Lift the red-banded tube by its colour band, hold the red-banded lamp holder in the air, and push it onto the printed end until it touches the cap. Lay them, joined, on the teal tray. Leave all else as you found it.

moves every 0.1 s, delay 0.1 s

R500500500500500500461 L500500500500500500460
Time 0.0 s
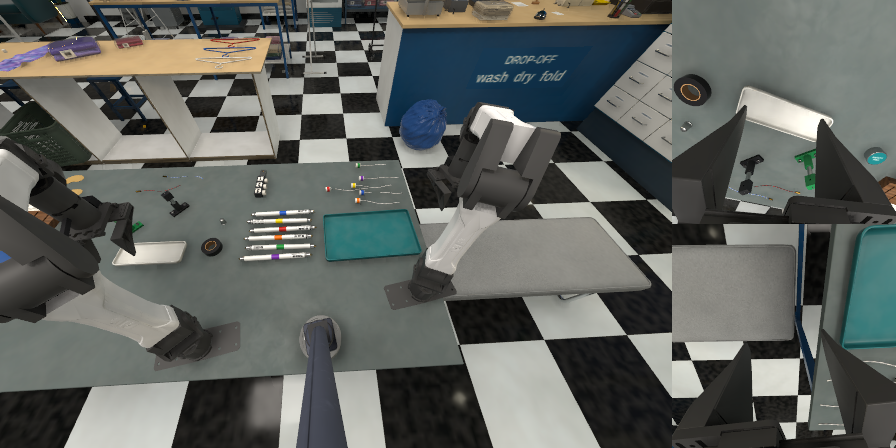C555 R593634357501600500402501480075 L366624313499600500403499477075

R493500503501497501500 L507500504501504499460
R481500508503492502500 L518501509504510499467
R468500514505486504500 L531501516506516498500
R456501519506481506500 L543501521508523496500
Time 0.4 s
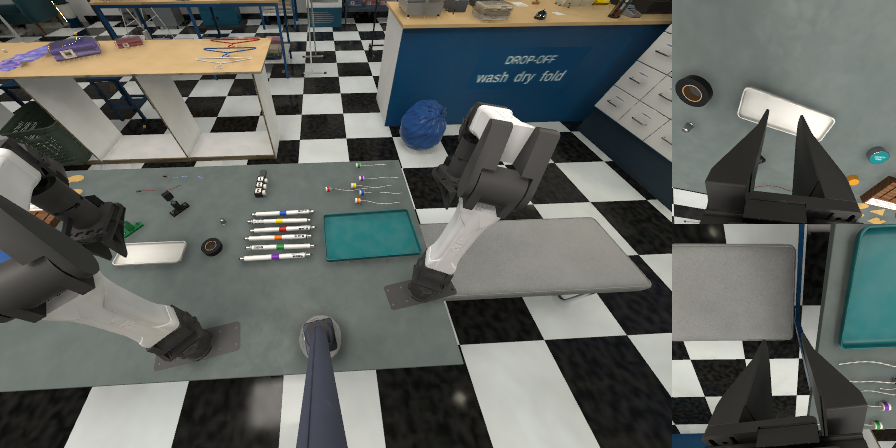C555 R590634358500600500403500475036 L369625314500600500402500482031

R450501523507479507500 L548500524509526496500
R450501528507479508500 L549500526510527495500
R449501529507479508500 L550502526509527495500
R449500530507479509500 L550503526509527494500
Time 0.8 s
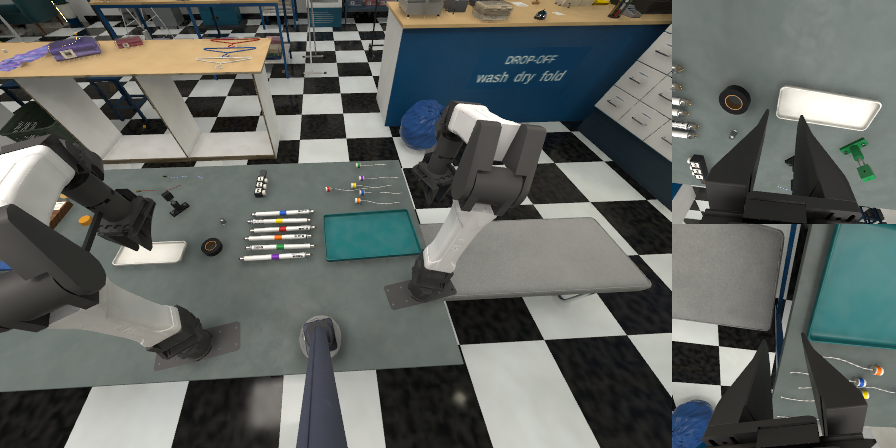C555 R575635364494600504411496455036 L383625321505600506400504508031

R449500531507478509500 L549504527509527494500
R449501531507478509500 L549504526510527494500
R448502530507478509500 L549506526509527494500
R448502530507478508500 L549509526507527493500
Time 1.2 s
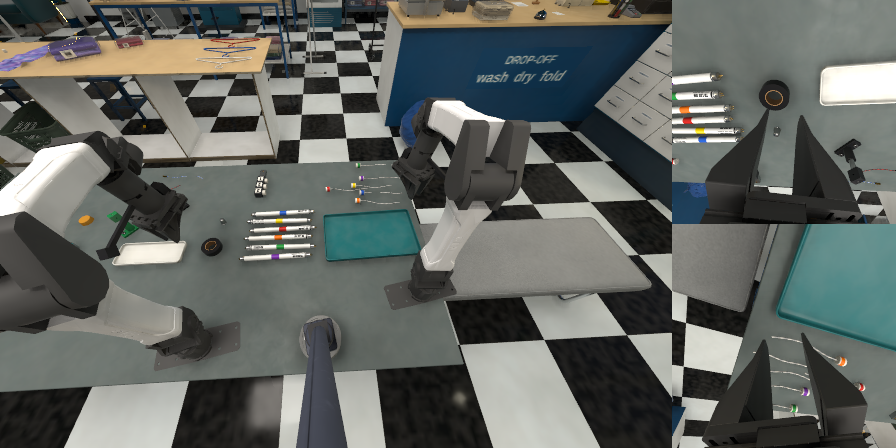C555 R561635372485599507422493437036 L398626328512599509406508534031

R447502530507478508500 L549508529507527493500
R446501530507478508500 L550506532509527493500
R446502530507477509500 L551506533509527493500
R446502529507477509500 L551506534510527494500
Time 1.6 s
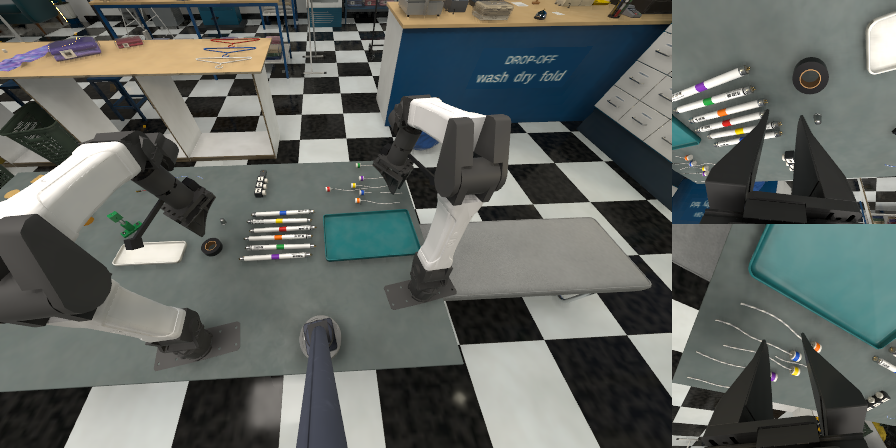C555 R546635379478597508438492422036 L412628334520597511419510558031

R446502529506477509500 L551505534510528494500
R445503528506477509500 L551505534510528493500
R445503528506477509500 L552505534510528493500
R445503526506477509500 L552505534510528493500
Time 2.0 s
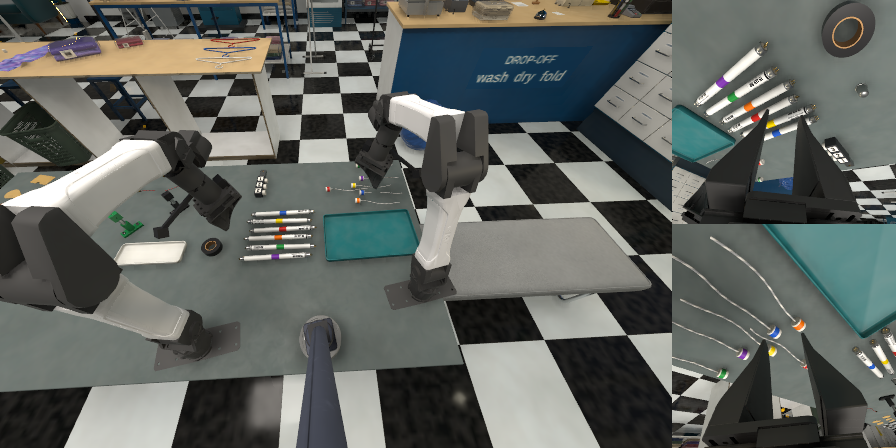C555 R531636386469595508456493411036 L426630341527596510437510577031

R446504523505477508500 L553506533510528493500
R446504520504476508500 L554507533510529493500
R446505519504476508500 L555508532510529492500
R447506518503476508500 L555510531510529492500
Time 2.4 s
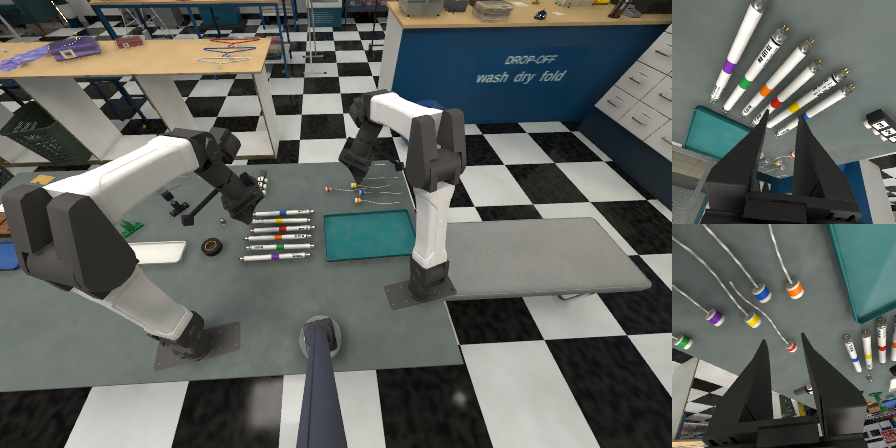C555 R516636393461592506476496403036 L441632348534593508460507591031

R450507517503476507500 L553512530509528492500
R452508517502477507500 L550514528509528493500
R458509514502479506500 L541518523508525494500
R466511509501483505500 L530522514505521495500
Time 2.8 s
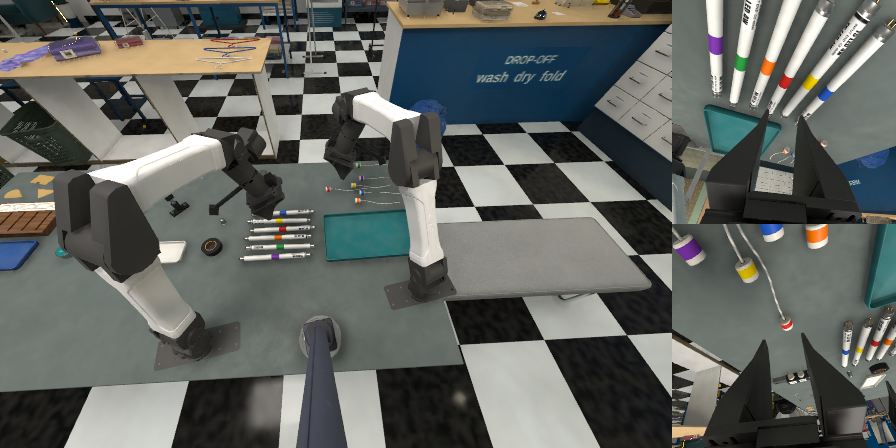C555 R502637400455589502496501400036 L454636354541591505483502599031

R476510503500487504500 L520520508503516496500
hold
hold
L507508501
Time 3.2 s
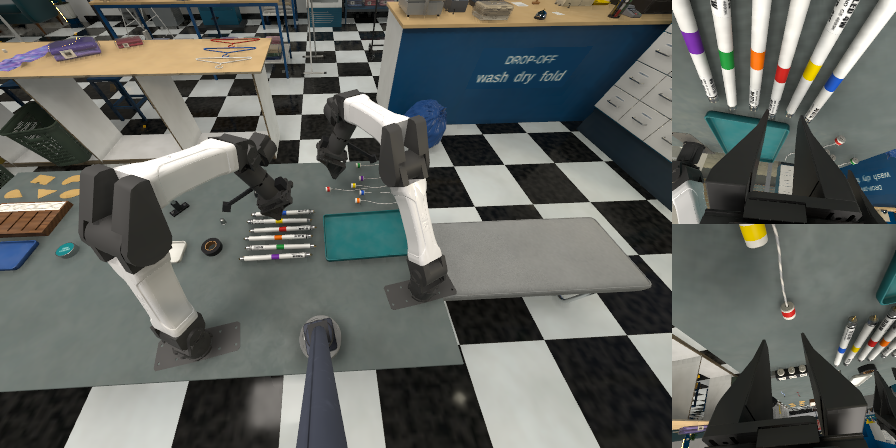C555 R497639401452588499505502400036 L457640356543590503494500600031

R495504499
hold
R492505497499498501500 L503508498500502498500
R488506493501500503500 L500510496501500497500
R484512490503500505500 L499516494
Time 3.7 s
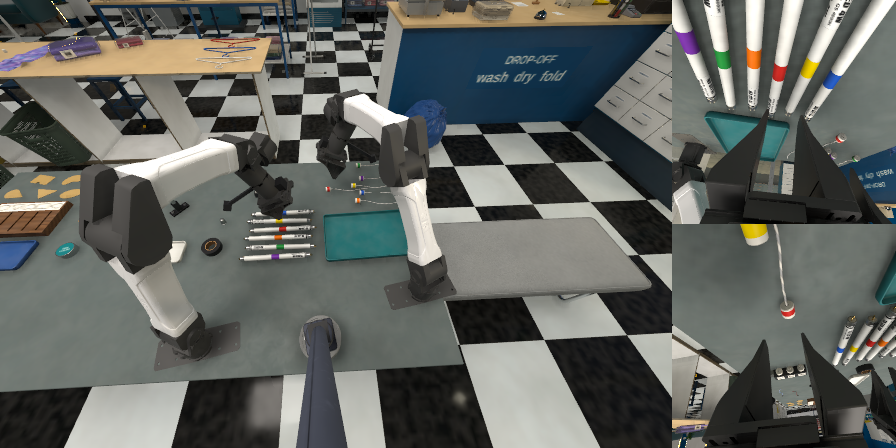C555 R497639401452588499506502400036 L458640357544590503495499600031

R482520488504500507500 L498522493501500496500
R483521491 L501523496502500495500
R484517500505501507500 L502523500502500495500
R486511506505501506500 L502518504502500496500
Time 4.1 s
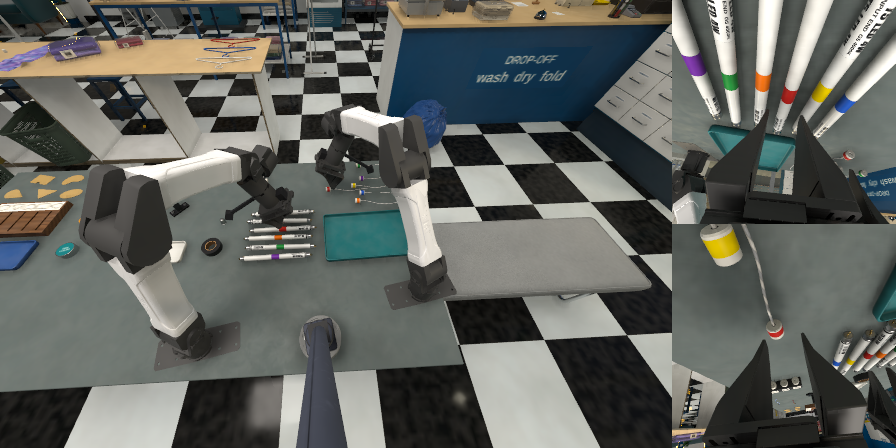C555 R495649395452588496506499400036 L456649352544590499495503600031

L503510507
hold
hold
R495499499 L501507501
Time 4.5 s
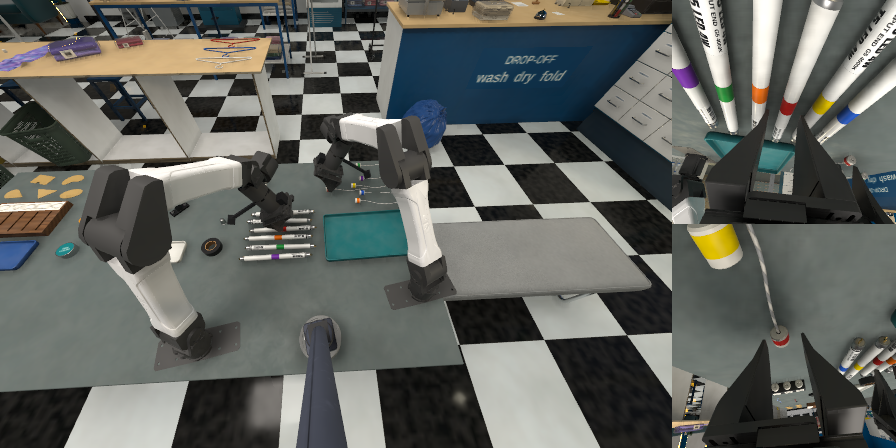C555 R493651398449586500505504400036 L457651354545589502495501600031

R494502500500500501500 L500510500499500499500
R493506501499500500500 L499515499498500500500
R494513499498500500500 L498519499
R496518497497500499500 L498522500
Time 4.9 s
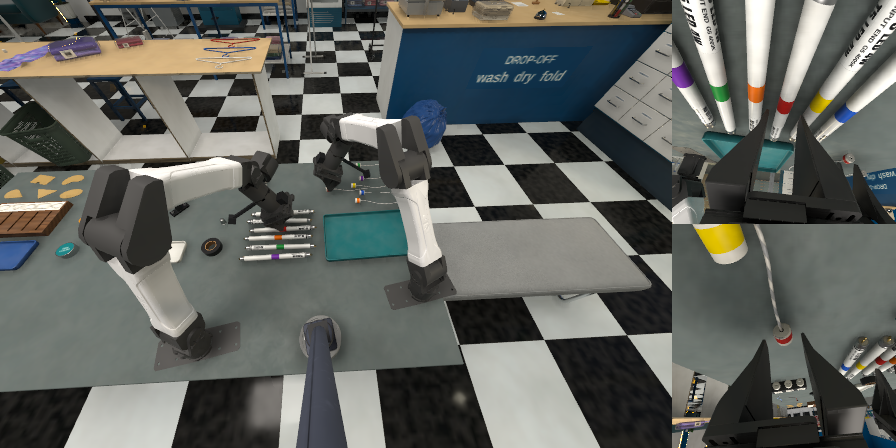C555 R493651398449586501505504400036 L457652354546589502495500600031

R497520497 L498523499
R498519497 L498520500
hold
R498515496 L499511501
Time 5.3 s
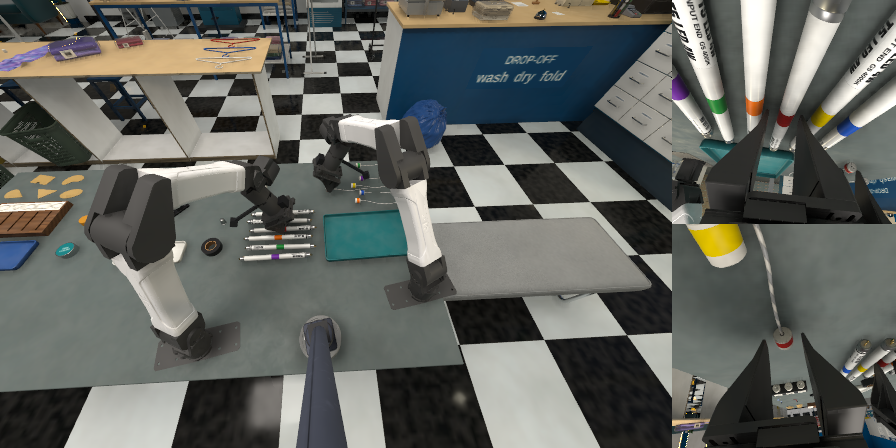C555 R492653398449586501505504400036 L457656354545589501495502600031

hold
hold
hold
R499513495497500499464 L498509499498500500469
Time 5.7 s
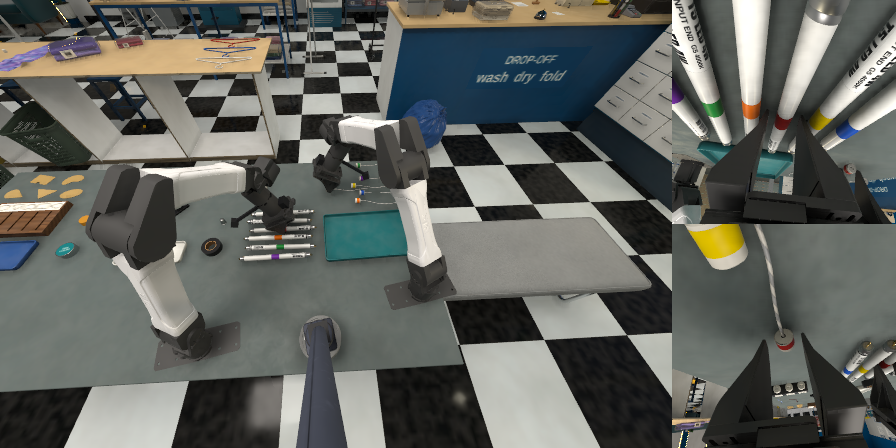C555 R492654398449586501505504400036 L457656354545589502494501600031

hold
hold
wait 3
R499496498499499499500 L499488501501500500500
R499479500501499500500 L500470503504500501500
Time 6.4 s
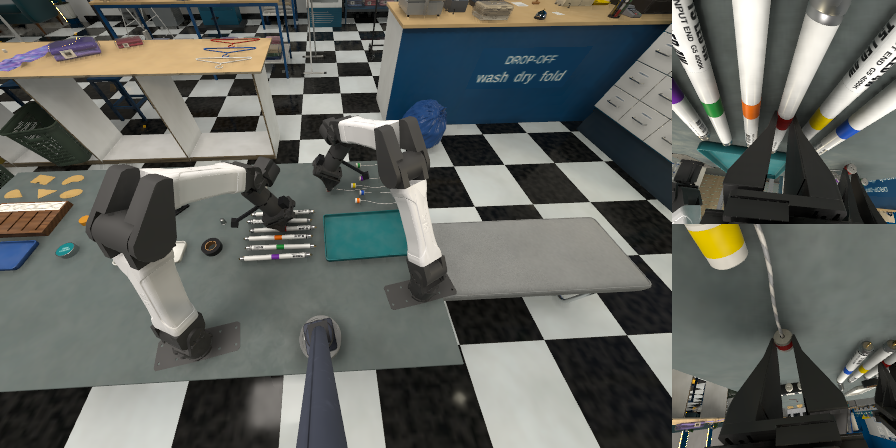C555 R492653398449586501505504400017 L457656354545589502494501600015

R500465501502498500500 L500460503510498502500
R500453502 L501454504518497502500
R503447499503497501500 L501452505525495503500
R508446494502497501500 L503458503527495503500
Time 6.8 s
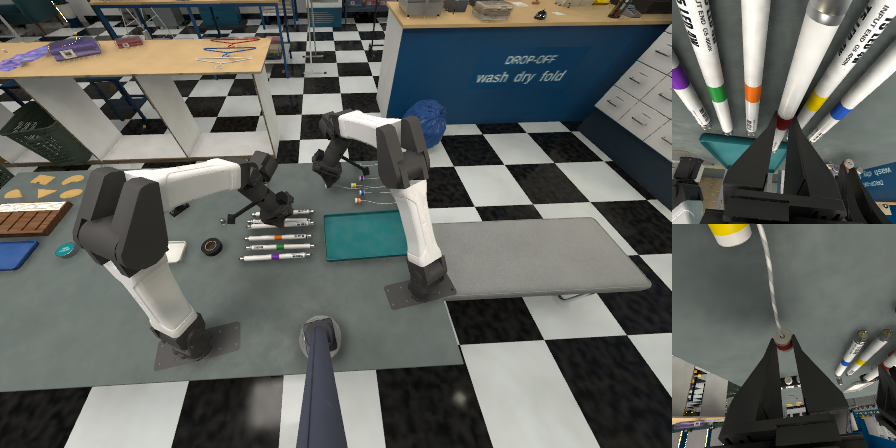C555 R492646400449586501506505400017 L457646355545589512494490599015

R514448487501496500500 L503466504527494504500
R519449481501496500500 L503469509528493504500
R525456475500495500500 L506467512529492504500
R531464470500496500500 L509464514531492504500
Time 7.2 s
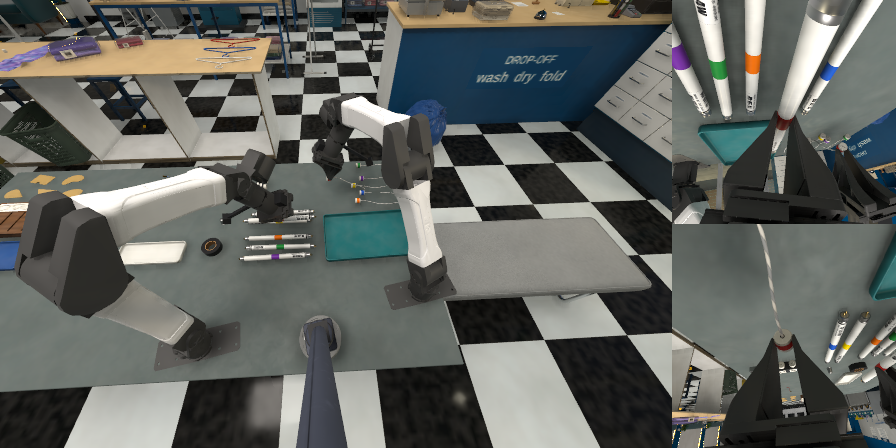C555 R496632396449586501509506401017 L459637353540584535492465593015

R534473467499495500500 L514464515531492503500
R536483463498495499500 L518467516531492503500
R534488465499495500500 L521478516530492503500
R533491466500495500500 L523487516529491504500
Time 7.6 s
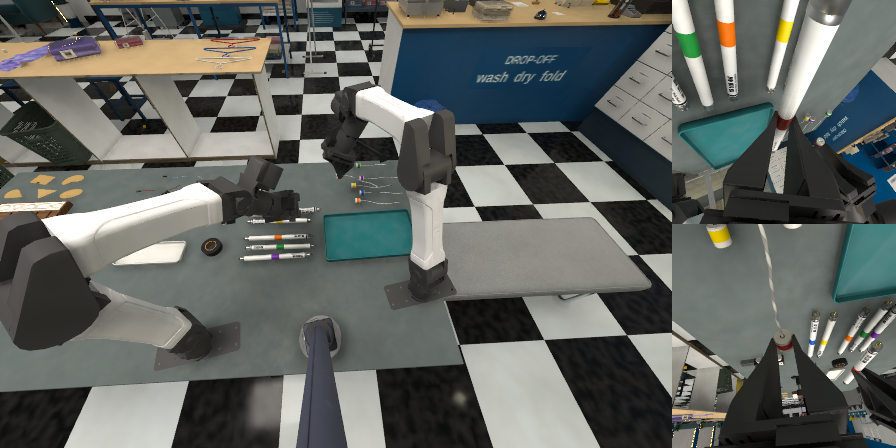C555 R505628387451587498512505401017 L464631354537576554491445583015

R533492466501495501500 L525490515530492504500
R532492467502494501500 L526489516532492504500
R530494466 L528490517533492504500
R528496466503494502500 L527490517533492504500
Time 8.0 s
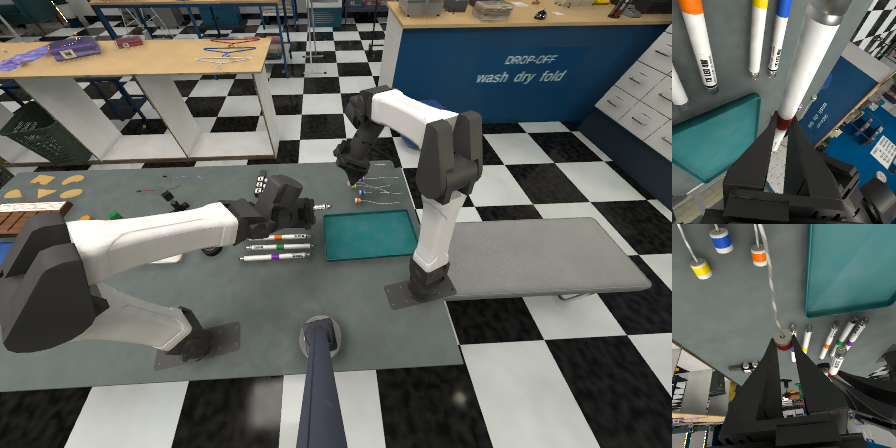C555 R515627378452587497515505401017 L473630356532562572492426567015

R522498469503494502500 L524490516531492503500
R515499475505495502500 L521486515529492501500
R506499482 L519481515524493499500
R499500488504498501500 L518478514520494497500
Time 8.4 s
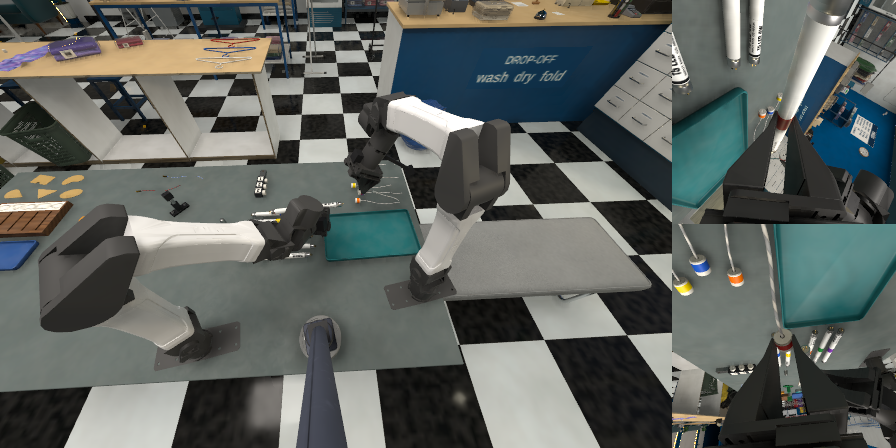C555 R521627368452588496519506402017 L481631358527545585493413548015

R496499494 L513479512
hold
hold
hold
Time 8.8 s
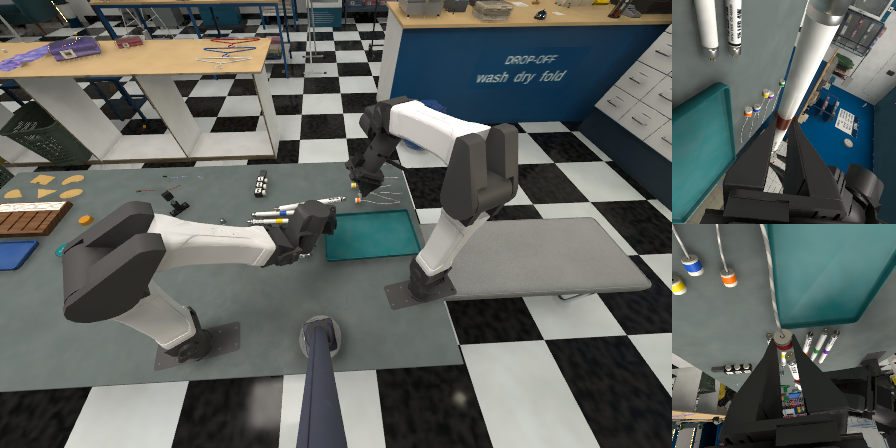C555 R520627367452587497520507402017 L483628360525537590490409540015

R499498499
R499498498501501500500 L506492503503500499500
R498499494498504498500 L510496501500503496500
R496500490496508496500 L514500498497506494500
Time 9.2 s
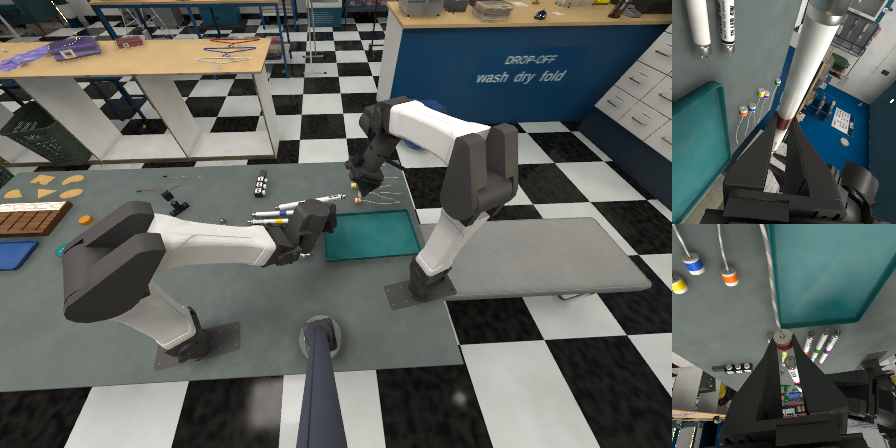C555 R520627367451587497519507402017 L483627360525535590489409539015

R495500488495508496500 L517502497496507493500
R494500488495508496500 L516502497496507493500
R495500490497505497500 L513500498
R496499493
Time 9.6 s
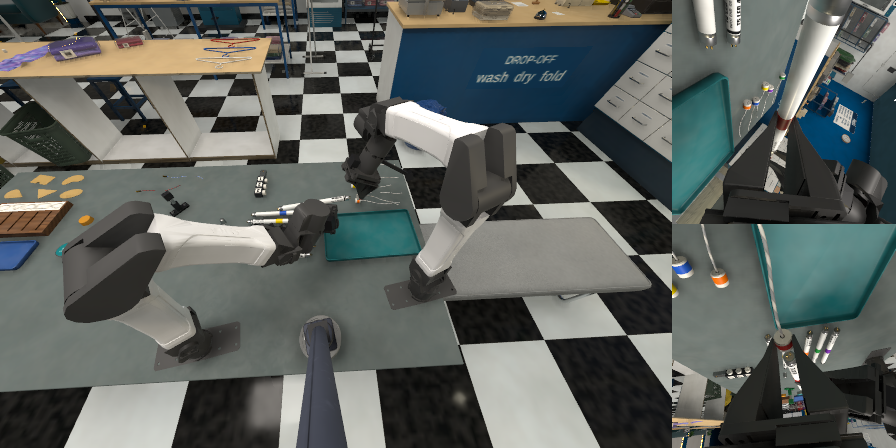C555 R518628364454588495514502401017 L486628360531537588488410542015

R498499495499501498500 L507498499
hold
R500499498
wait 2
R496498497500499502500 L504496500500502499500
